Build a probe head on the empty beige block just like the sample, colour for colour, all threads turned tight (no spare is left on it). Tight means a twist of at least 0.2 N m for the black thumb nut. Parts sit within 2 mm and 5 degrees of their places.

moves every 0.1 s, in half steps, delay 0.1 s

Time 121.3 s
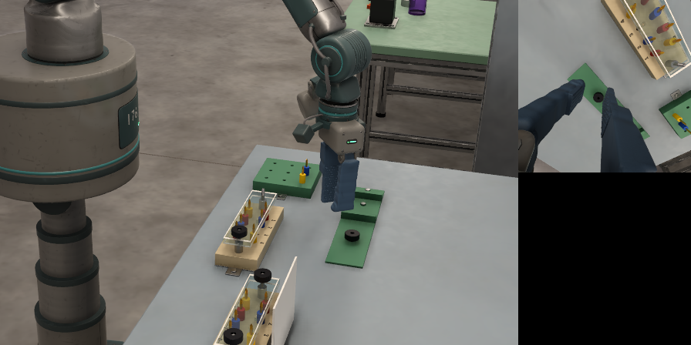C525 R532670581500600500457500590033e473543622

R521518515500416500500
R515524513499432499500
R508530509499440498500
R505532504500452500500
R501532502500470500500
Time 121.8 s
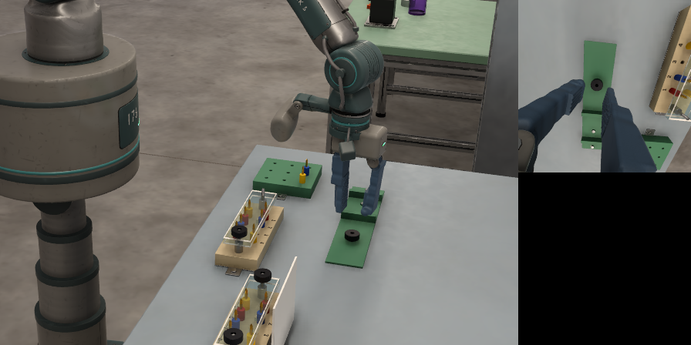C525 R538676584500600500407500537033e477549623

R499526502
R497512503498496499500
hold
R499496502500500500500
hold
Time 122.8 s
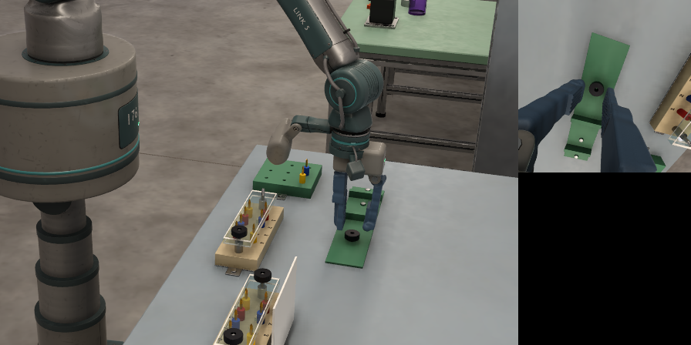C525 R538685584500600501403500523033e480555622

R502516501
R500508502
R499502502
hold
hold
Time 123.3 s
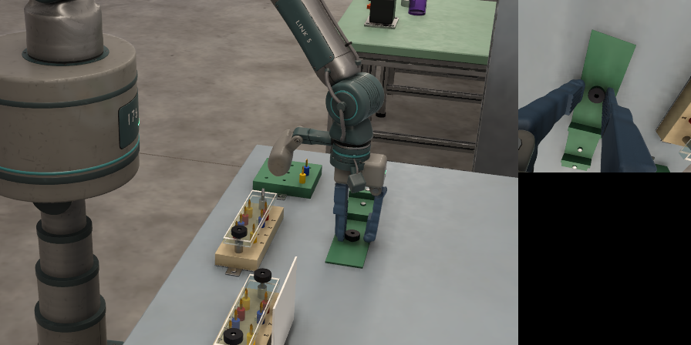C525 R539689583500600501403500523033e481558621

R499496502498500500489
hold
R499496502500500500500
hold
R498496500500500500495
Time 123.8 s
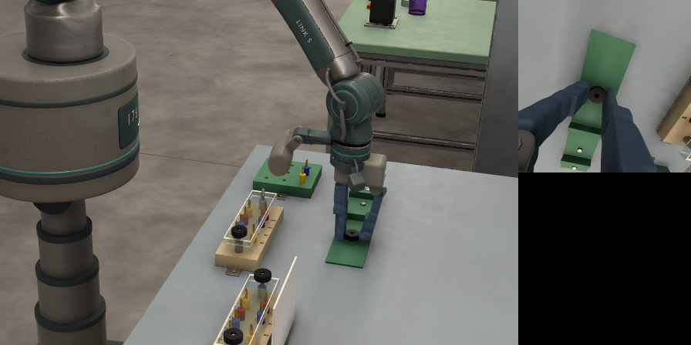C525 R539689584500600500403500523025e481558621

hold
hold
R499470502
R497442503500496500500
R487416507500480500500
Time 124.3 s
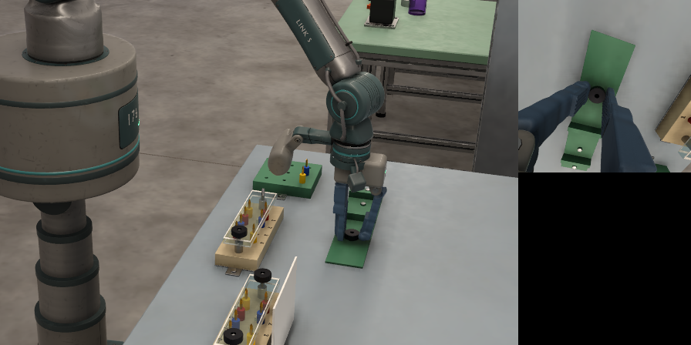C525 R539688583500600500403500523025e480557621

R470412513500462500500
R443432522500448500500
R417464533500440502500
R403486540500438502500
R400494541500438502500
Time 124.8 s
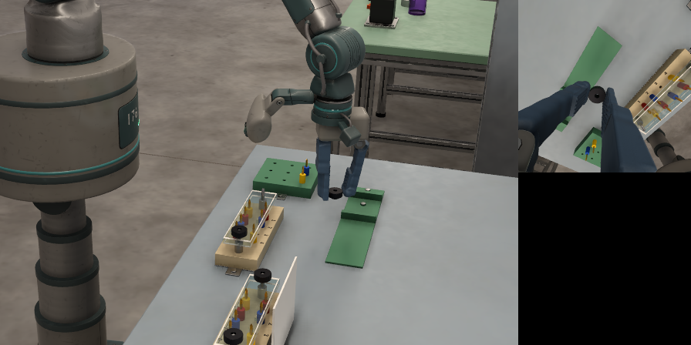C525 R528670588501600500401501487025e472538625

R399498540500440502500
R404500538499446502500
R425504531499464502500
R447510523500480500500
R473508513
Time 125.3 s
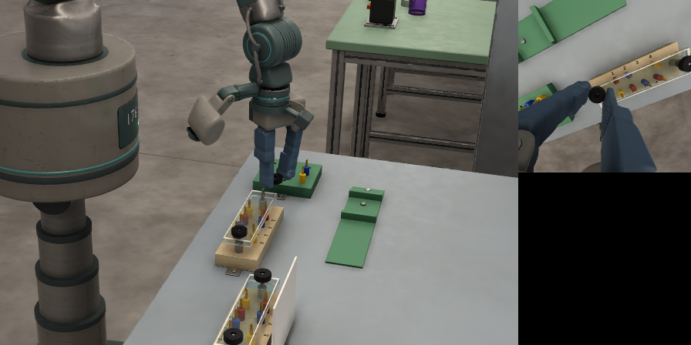C525 R503671597501600500419500441025e462526628

R491502505
hold
hold
R499498502
R496502502
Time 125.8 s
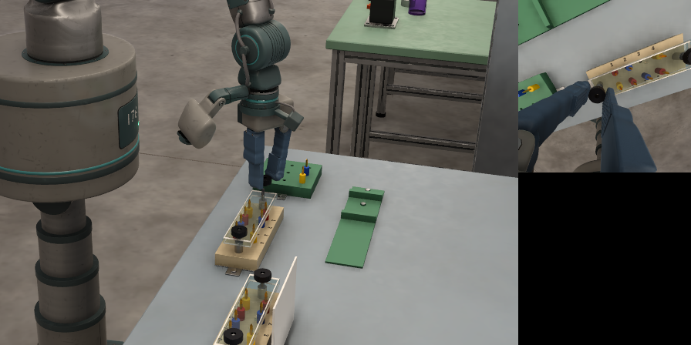C525 R500672599500600500421500439025e461525627

R494506501
R496508502
R498508503
R499508502
R499508502500498500500
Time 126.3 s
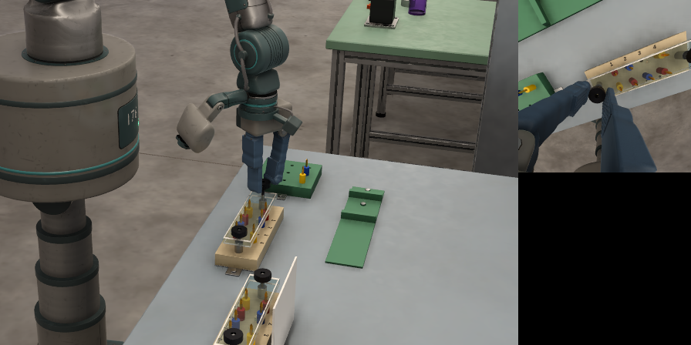C525 R499674599500600500421500439025e462526627

R499508502
R499506502
hold
R498496503
hold
